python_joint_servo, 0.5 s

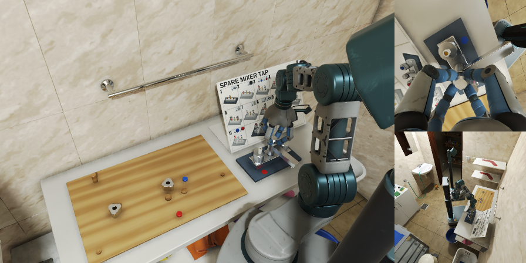R joints 118 -63 13 114 0 53 -130, 180 -429 127, 0 0 -100, 26 96 0, 26, tips 0 -22 157, 23 0 158, 0 23 158, -22 0 157. Torso joints 595. Base. Camera 55 463 916, 34 -66 -67, -88 -47 2
arm.servo_j([2.057, -1.098, 0.232, 1.988, 0.001, 0.925, -2.263])
arm.gripper.move(0.026)
arm.move_thumb(0.000, -0.022, 0.157)
arm.move_index(0.023, 0.000, 0.158)
arm.move_middle(0.000, 0.023, 0.158)
arm.move_ring(-0.022, 0.000, 0.157)
torso.move(0.595)
base.move(0.000, 0.000, 0.000)

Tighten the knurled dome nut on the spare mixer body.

arm.servo_j([1.979, -1.003, 0.189, 2.037, -0.003, 0.918, -1.157])
arm.gripper.move(0.010)
arm.move_thumb(0.000, -0.009, 0.150)
arm.move_index(-0.001, 0.000, 0.145)
arm.move_middle(0.000, 0.000, 0.146)
arm.move_ring(0.000, 0.000, 0.146)
